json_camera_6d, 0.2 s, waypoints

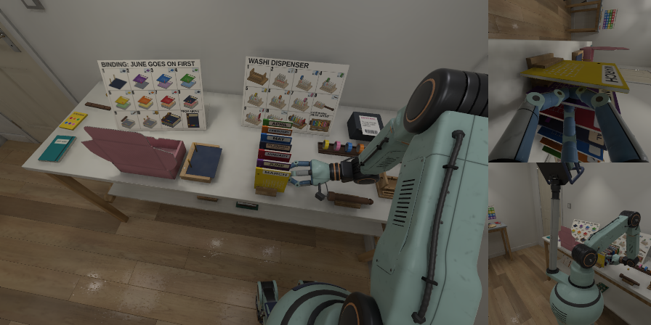R 147 42 733, -93 7 37, -22 -90 -37, 2, tips 0 -8 146, 6 2 146, -11 6 147. Base. Head 0 56. Camera 725, 0 -56 -83
{"arm": {"position": [0.147, 0.042, 0.733], "rotation": [-0.306, 0.424, -0.852, -0.215, -0.903, -0.372], "gripper": 0.002, "thumb": [0.000, -0.008, 0.146], "index": [0.006, 0.002, 0.146], "middle": [-0.011, 0.006, 0.147]}, "base": [0.000, 0.000, 0.000], "head": [-0.007, 0.980]}

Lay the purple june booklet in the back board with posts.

{"arm": {"position": [0.147, 0.042, 0.733], "rotation": [-0.305, 0.424, -0.853, -0.215, -0.903, -0.372], "gripper": 0.023, "thumb": [0.000, 0.013, 0.132], "index": [-0.020, -0.012, 0.122], "middle": [0.019, -0.011, 0.123]}, "base": [0.000, 0.000, 0.000], "head": [-0.006, 0.979]}
